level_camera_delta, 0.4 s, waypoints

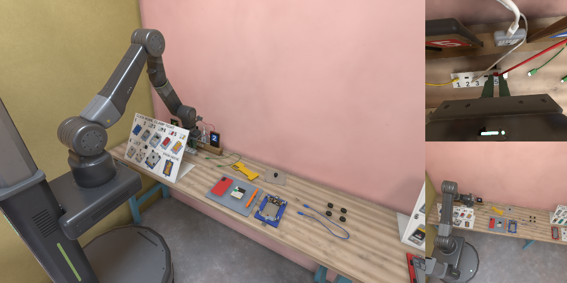R -101 661 1025, 10 98 15, 85 0 -53, 10. Base. Camera 711, 1 52 85, 100 -2 0

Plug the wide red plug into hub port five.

R496499495500500500495 B500500500
